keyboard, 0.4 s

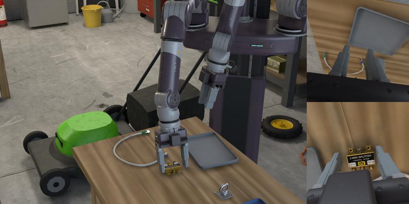R 53 799 1175, 9 97 -24, -94 0 -35, 72. L 174 667 1370, -23 97 -10, 41 0 -91, 34. Camera 818, -1 43 90, 100 2 0

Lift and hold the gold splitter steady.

R> a1 r6 s1
